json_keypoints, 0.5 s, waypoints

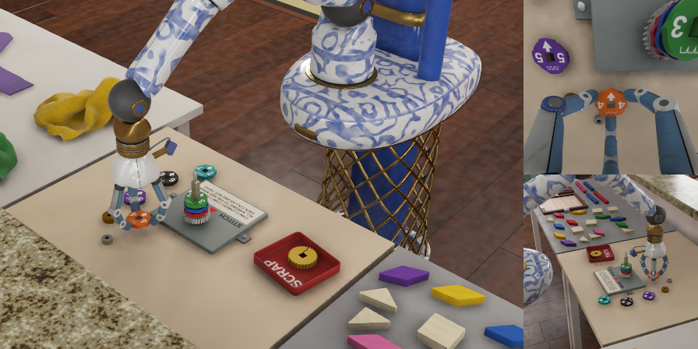R 615 -56 39, 1 0 -100, 49 87 1, 42, tips 0 -29 146, 26 15 146, -25 15 146. Base. Camera 1387 925 980, -62 -54 -56, -66 75 2
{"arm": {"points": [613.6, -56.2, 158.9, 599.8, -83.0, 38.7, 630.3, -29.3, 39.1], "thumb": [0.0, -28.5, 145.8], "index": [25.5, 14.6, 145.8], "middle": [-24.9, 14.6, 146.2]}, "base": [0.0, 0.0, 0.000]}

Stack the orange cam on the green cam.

{"arm": {"points": [573.6, -27.2, 257.5, 562.6, -47.0, 137.3, 585.6, -6.2, 137.6], "thumb": [0.0, -13.9, 139.6], "index": [7.0, 4.4, 137.7], "middle": [-4.6, 2.6, 136.4]}, "base": [0.1, 0.0, 0.000]}
